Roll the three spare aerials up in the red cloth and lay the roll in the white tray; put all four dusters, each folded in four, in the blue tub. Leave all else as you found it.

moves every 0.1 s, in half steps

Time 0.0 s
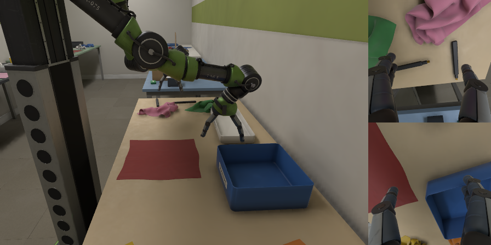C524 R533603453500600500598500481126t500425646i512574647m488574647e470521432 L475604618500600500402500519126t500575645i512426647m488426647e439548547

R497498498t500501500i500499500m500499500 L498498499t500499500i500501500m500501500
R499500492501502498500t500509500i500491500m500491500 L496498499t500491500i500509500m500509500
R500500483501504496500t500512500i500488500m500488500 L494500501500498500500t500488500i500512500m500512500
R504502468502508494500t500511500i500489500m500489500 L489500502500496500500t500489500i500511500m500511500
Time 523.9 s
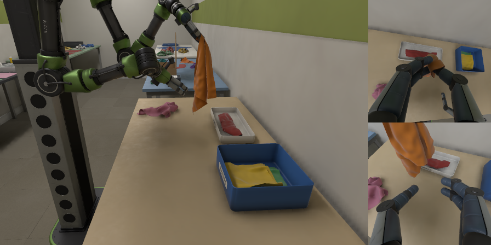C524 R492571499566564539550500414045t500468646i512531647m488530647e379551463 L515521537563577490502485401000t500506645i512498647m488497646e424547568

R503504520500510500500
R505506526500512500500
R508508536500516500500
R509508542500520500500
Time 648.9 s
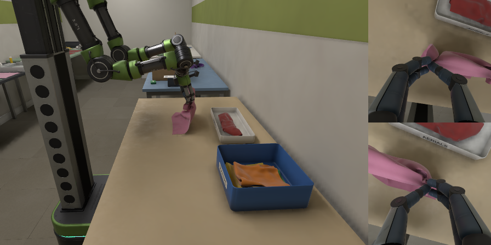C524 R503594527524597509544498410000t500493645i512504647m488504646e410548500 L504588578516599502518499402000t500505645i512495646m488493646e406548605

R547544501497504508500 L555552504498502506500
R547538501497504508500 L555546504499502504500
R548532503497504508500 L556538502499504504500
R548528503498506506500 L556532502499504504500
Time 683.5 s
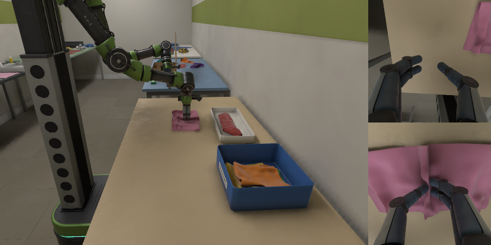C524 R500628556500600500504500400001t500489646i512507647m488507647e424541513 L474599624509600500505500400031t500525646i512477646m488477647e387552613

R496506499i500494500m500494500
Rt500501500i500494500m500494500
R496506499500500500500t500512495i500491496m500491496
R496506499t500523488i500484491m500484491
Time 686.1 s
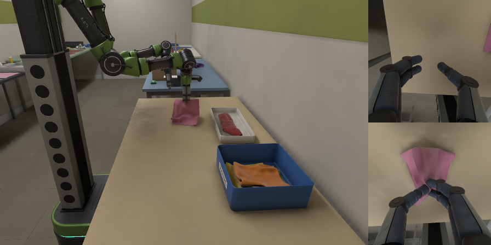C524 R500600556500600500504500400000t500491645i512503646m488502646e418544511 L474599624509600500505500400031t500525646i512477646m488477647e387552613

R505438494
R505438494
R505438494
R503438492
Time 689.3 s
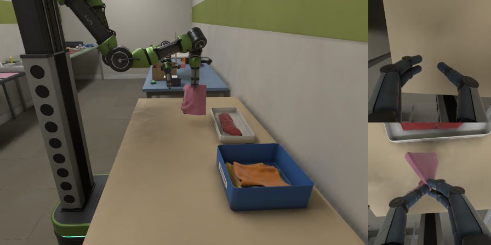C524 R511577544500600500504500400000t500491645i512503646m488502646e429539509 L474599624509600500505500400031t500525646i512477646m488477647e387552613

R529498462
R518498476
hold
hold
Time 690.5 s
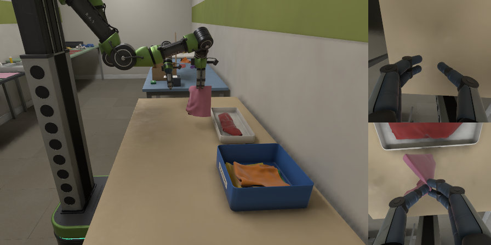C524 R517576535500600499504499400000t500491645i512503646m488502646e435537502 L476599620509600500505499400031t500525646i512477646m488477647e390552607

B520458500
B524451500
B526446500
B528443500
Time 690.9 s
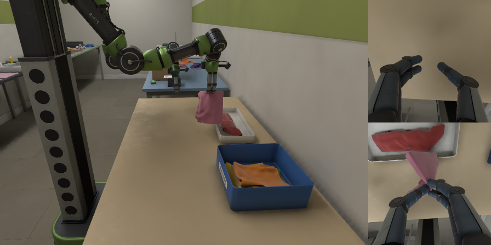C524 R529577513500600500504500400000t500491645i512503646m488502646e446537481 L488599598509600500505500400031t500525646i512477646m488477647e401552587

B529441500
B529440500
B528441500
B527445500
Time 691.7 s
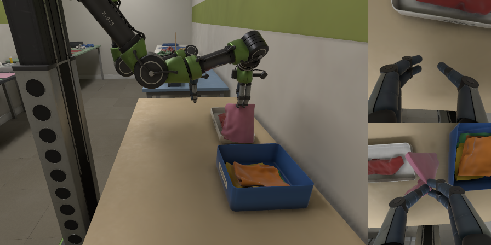C524 R553577468500600500504500400000t500491645i512503646m488502646e469537437 L512599553509600501505500400031t500525646i512477646m488477647e424552542

B509481500
B504491500
hold
hold
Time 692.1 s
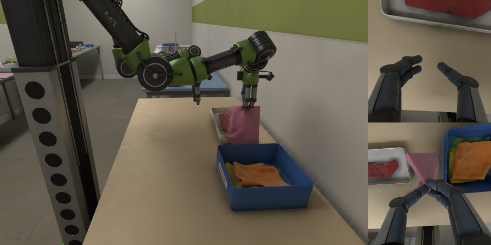C524 R556577463500600500504500400000t500491645i512503646m488502646e472537432 L514599548509600501505500400031t500525646i512477646m488477647e427552537

hold
hold
hold
hold
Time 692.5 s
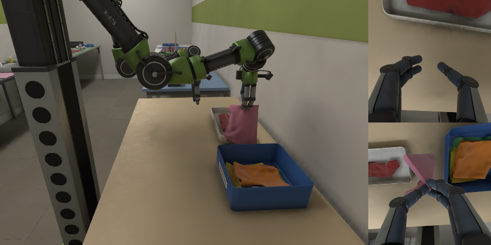C524 R555577464500600500504500400000t500491645i512503646m488502646e472537432 L514599549509600500505500400031t500525646i512477646m488477647e427552537

hold
hold
hold
hold
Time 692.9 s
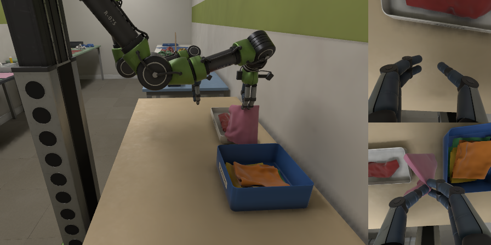C524 R555577464500600500504500400000t500491645i512503646m488502646e472537432 L514599549509600500505500400031t500525646i512477646m488477647e427552537

hold
hold
hold
hold
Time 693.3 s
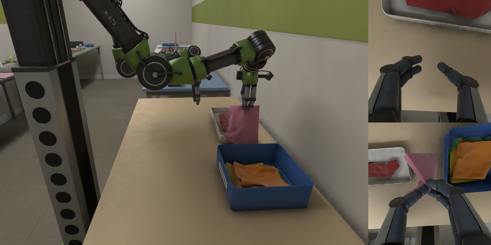C524 R555577464500600500504500400000t500491645i512503646m488502646e472537432 L514599549509600500505500400031t500525646i512477646m488477647e427552537

hold
hold
hold
hold
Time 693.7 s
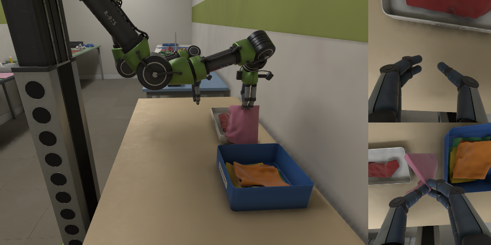C524 R555577464500600500504500400000t500491645i512503646m488502646e472537432 L514599549509600500505500400031t500525646i512477646m488477647e427552537

hold
hold
hold
hold
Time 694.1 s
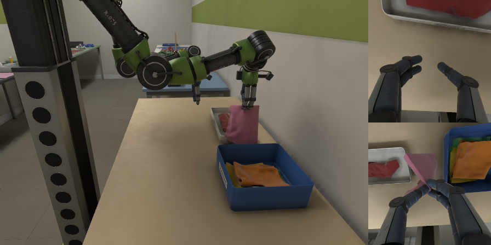C524 R555577464500600500504500400000t500491645i512503646m488502646e472537432 L514599549509600500505500400031t500525646i512477646m488477647e427552537

hold
hold
hold
hold
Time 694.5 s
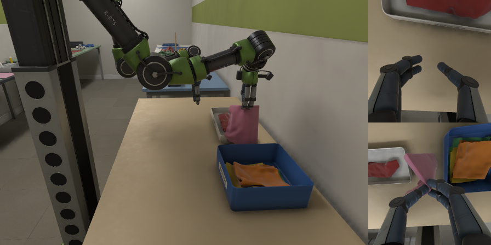C524 R555577464500600500504500400000t500491645i512503646m488502646e472537432 L514599549509600500505500400031t500525646i512477646m488477647e427552537

hold
R499500494
R498504489
R499510482
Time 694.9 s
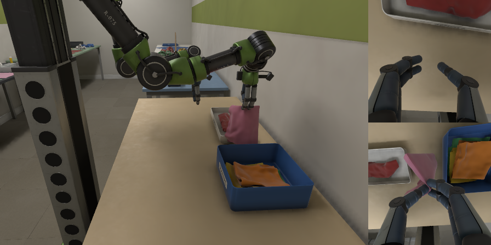C524 R556577463500600500504500400000t500491645i512503646m488502646e472537432 L514599549509600500505500400031t500525646i512477646m488477647e427552537

R498514476
R500518470
R500522463
R503526457
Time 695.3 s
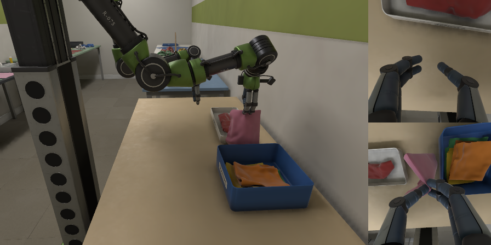C524 R556581458500600500504500400000t500491645i512503646m488502646e472537430 L514599549509600500505500400031t500525646i512477646m488477647e427552537

R502528454
R502528451
R502530451
R501530453
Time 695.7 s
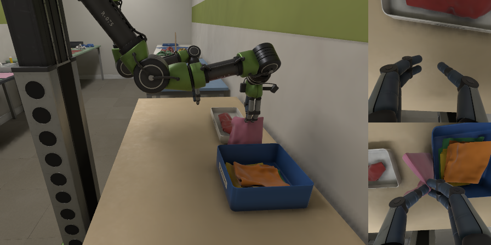C524 R557586450500600500504500400000t500491645i512503646m488502646e471538427 L514599549509600500505500400031t500525646i512477646m488477647e427552537

R502530451
R499528452
R500528450
R500528450498502499500
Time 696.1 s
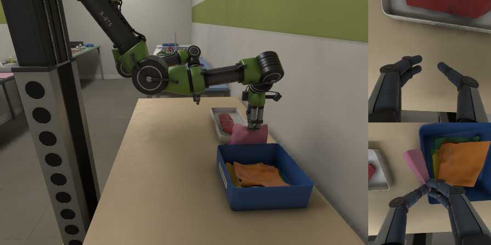C524 R557591442500600500504500400000t500491645i512503646m488502646e471538424 L514599549509600500505500400031t500525646i512477646m488477647e427552537

R500528450
R502528451500504500500
R500528450
R502526451
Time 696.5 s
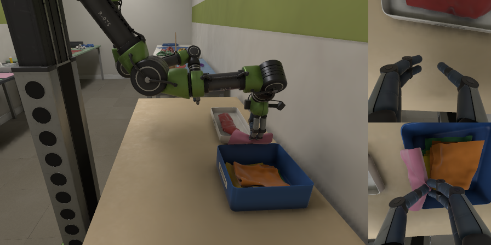C524 R557596434500600500502500400000t500491645i512503646m488502646e471538421 L514599549509600500505500400031t500525646i512477646m488477647e427552537

R500526450498502499500
R500524450498504499500
R500522447
R500518447500506500500
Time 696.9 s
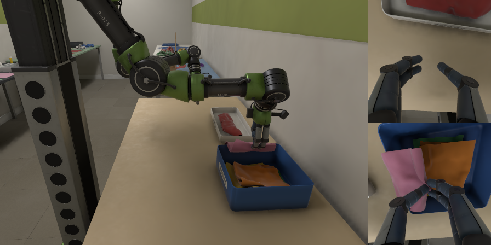C524 R558600426500600500501500400000t500491645i512503646m488502646e472537418 L514599549509600500505500400031t500525646i512477646m488477647e427552537

R501514446500506500500
R499510444500508500500
R501510443500508500500
R501508443500508500500
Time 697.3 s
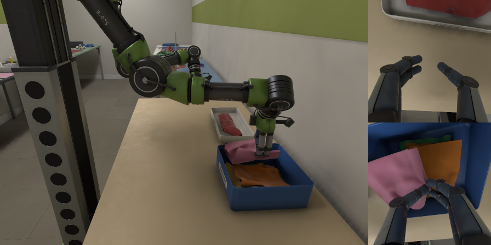C524 R558602417500600500496500400000t500491645i512503646m488502646e473537414 L514599549509600500505500400031t500525646i512477646m488477647e427552537

R501510446500508500500
R500514447498508499500
R500522450498508499500
R500526457
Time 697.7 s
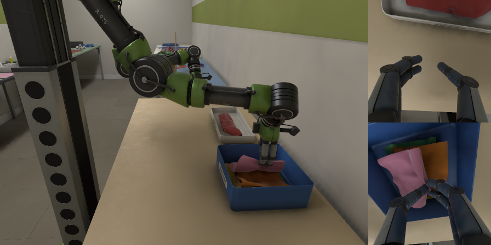C524 R559605408500600500492500400000t500491645i512503646m488502646e474535411 L514599549509600500505500400031t500525646i512477646m488477647e427552537

R501528466500506500500
R499528474
R497524480500504500500
R498520486
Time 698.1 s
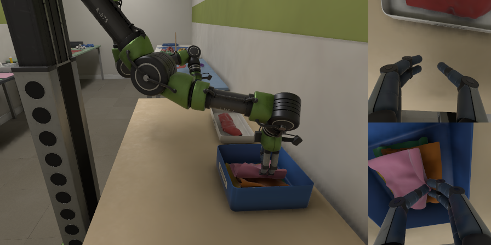C524 R559610404500600500490500401000t500491645i512503646m488502646e475534408 L514599549509600500505500400031t500525646i512477646m488477647e427552537

R498514489
hold
hold
hold
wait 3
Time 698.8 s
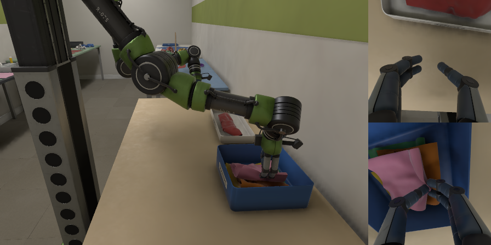C524 R559611403500600500489500401000t500491645i512503646m488502646e476533407 L514599549509600500505500400031t500525646i512477646m488477647e427552537

hold
R496498502
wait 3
R498498499t500527484i500479488m500480488
R498498496t500518490i500488493m500489493
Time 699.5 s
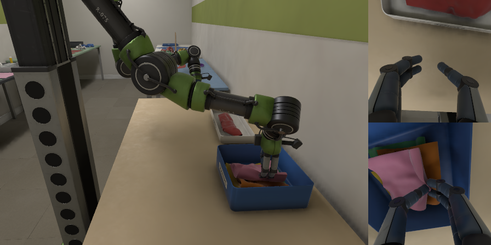C524 R559611403500600500489500401000t500491645i512503646m488502646e476533408 L514599549509600500505500400031t500525646i512477646m488477647e427552537

R498498493t500501497i500504498m500505498
R496498492t500489501i500516500m500517501
R496498492t500486501i500517500m500518501
R496498492t500486502i500516501m500516501
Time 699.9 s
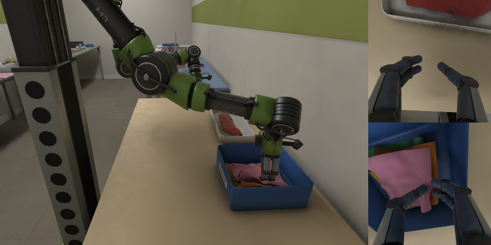C524 R559611402500600500489500401013t500484645i512514646m488514646e476533407 L514599549509600500505500400031t500525646i512477646m488477647e427552537

R498498493t500494501i500507501m500507501
R498498493m500502501
R498498493t500501500m500499500
Rt500501500i500499500m500499500
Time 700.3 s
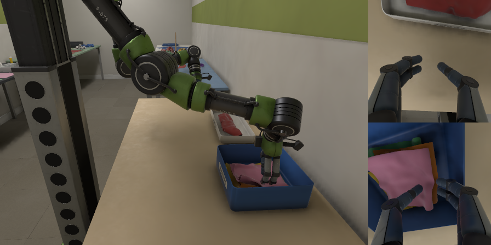C524 R558611400500600500489500401027t500478645i512521647m488521647e476533407 L514599549509600500505500400031t500525646i512477646m488477647e427552537

hold
hold
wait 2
R499490502t500491500i500508500m500508500
R499482502t500483500i500517500m500517500
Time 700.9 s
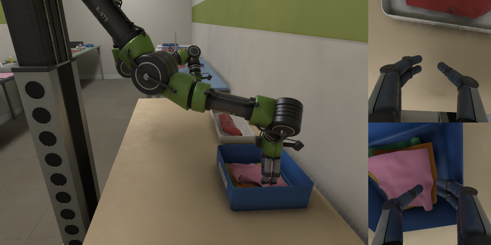C524 R558611400500600500489500401028t500477645i512522647m488522647e476533406 L514599549509600500505500400031t500525646i512477646m488477647e427552537

R497472500t500484500
R496464502
R496452502
R496442505501500498500
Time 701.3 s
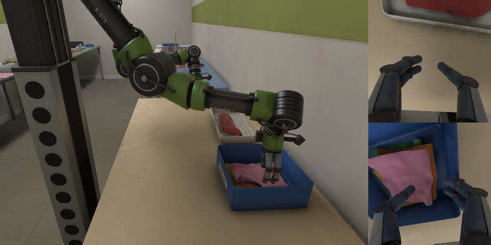C524 R558606400500600500489500401058t500462645i512537647m488537647e475534407 L514599549509600500505500400031t500525646i512477646m488477647e427552537

R493436512501500496500
R490432523500498493500
R487432530500496490500
R486432535500494490500
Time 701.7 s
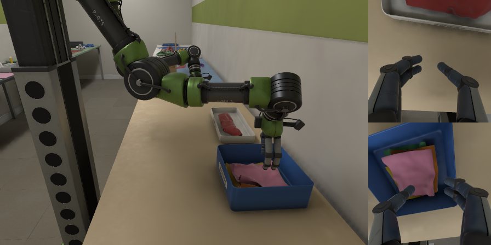C524 R558595403504600500490500401059t500461645i512537647m488537647e470537409 L514599549509600500505500400031t500525646i512477646m488477647e427552537

R485434536500494490500
R487436538500494490500
R488440533500496490500
R487446530500496493500
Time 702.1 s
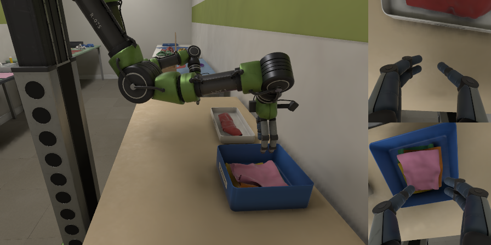C524 R556585409509600500493501400059t500461645i512537647m488538647e466540412 L514599549509600500505500400031t500525646i512477646m488477647e427552537

R490454527500496493500
R490462523
R492470517501498496500
R494476511501498496500
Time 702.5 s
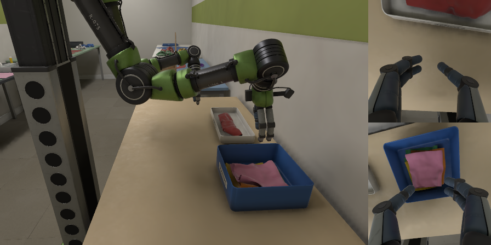C524 R555578413513599500495501400059t500461645i512537647m488538647e464542413 L514599549509600500505500400031t500525646i512477646m488477647e427552537

R497484508
hold
hold
R497498500
hold
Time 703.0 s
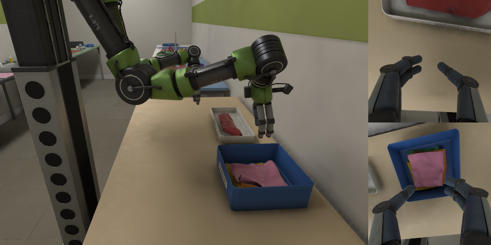C524 R554576414514599501496501400059t500461645i512537647m488538647e464542414 L514599549509600500505500400031t500525646i512477646m488477647e427552537

hold
R489498502t500492500i500509500m500508500 L496494499t500508500i500492500m500492500
R479496504500498497500t500485500i500516500m500516500 L492490497500500497500t500516500i500483500m500483500
R465496506499498494500t500486500m500514500 L486482495500500493500t500524500i500476500m500476500
R453496509500498493500 L480476493500500490500t500523500i500476500m500477500
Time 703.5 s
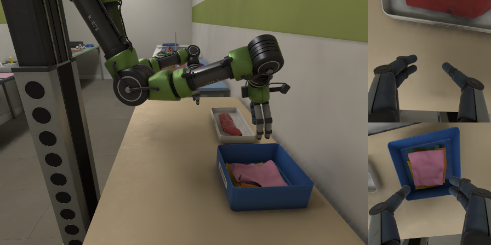C524 R552576414515599501496501400083t500449646i512550647m488550647e461543414 L514598548510600500505500400059t500538646i512463647m488463647e426552537

R439494511500498490500 L474470491501500488500
R428492513500498490500i500501500 L471464488501500488500
R418492516500496487500 L470460487501500486500
R411492518500496487500 L467456488499500484500m500498500
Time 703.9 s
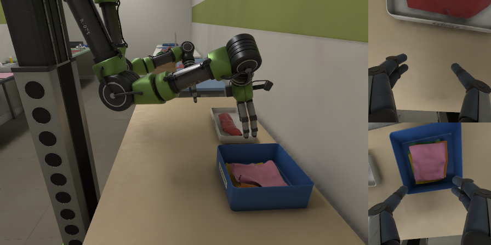C524 R541575416521598501498501400089t500446645i512553647m488552647e449548416 L510593547517599501505500400089t500554646i512447647m488448647e419553535

R408492519500496487500 L465454486500500483500
R406490519500496487500 L465452486500500483500
R406490519500496487500 L465454484500500483500
R406492519499496484500 L464454485500500483500
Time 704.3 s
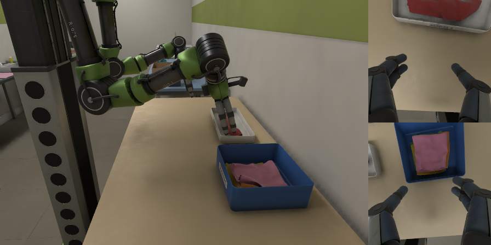C524 R527574420529596501500501400089t500446645i512553647m488552647e432552420 L505585544526596501505500400090t500554646i512447647m488447647e411553531

R406492519499496484500 L464454485502500484500
R406492519500496487500 L464454485502500484500
R413492519500496487500 L468458486501500486500
R422492517498496489500 L470462487501500486500
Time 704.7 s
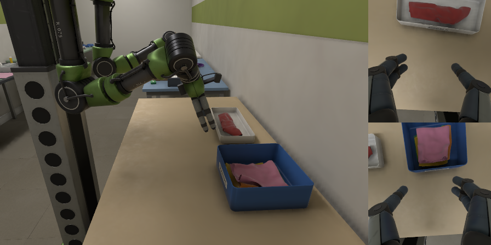C524 R512573423537593501503500400089t500446645i512553647m488552647e414552425 L499578542535594502505500400090t500554646i512447647m488447647e402552528

R435494513500498490500 L476468489500500487500
R444494511500498493500 L479472492500500490500
R457496507499498494500 L483478492500502493500
R468496506501498496500 L486484495499502494500
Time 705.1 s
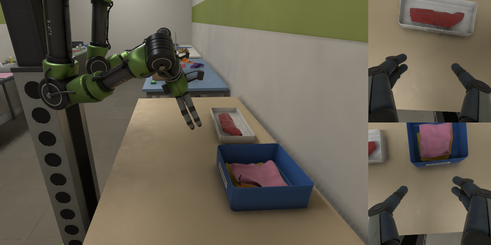C524 R502572425541591502504500400089t500446645i512553647m488552647e402551428 L496573540541591502505500400090t500554646i512447647m488447647e397550525

R480498503
hold
hold
hold
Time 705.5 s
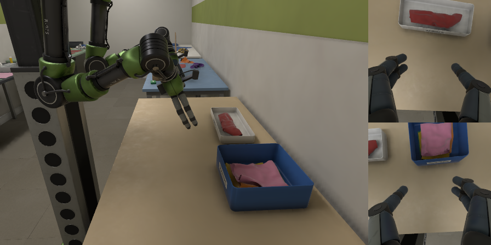C524 R500571425542591502504500400089t500446645i512553647m488552647e399550429 L495572540542591501504500400090t500554646i512447647m488447647e396550525

hold
hold
hold
R498500499
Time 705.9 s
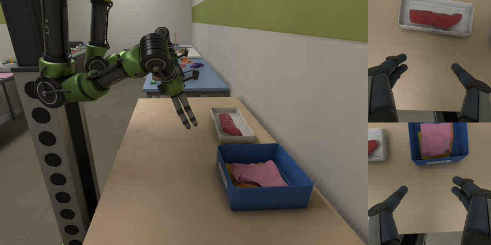C524 R500572425542591502504500400089t500446645i512553647m488552647e399550429 L495572540542591501504500400090t500554646i512447647m488447647e396550525

hold
hold
